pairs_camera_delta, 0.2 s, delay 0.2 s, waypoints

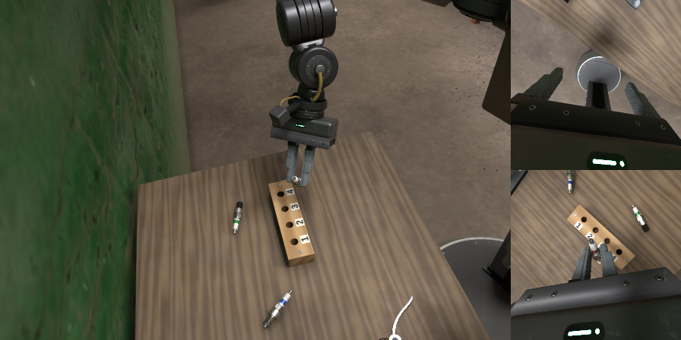R 81 14 794, -8 93 36, -90 -23 38, 17. L 349 145 479, 14 66 74, -50 -60 63, 110. Base. Camera 718, -14 -66 -74

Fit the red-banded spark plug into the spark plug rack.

R: position x=-17 y=+5 z=-1 rotation rx=-17.8 ry=-6.4 rz=+3.8 grip=-17 | L: position x=+0 y=+0 z=+0 | base forward=+0 left=+0 turn_left=+0.0
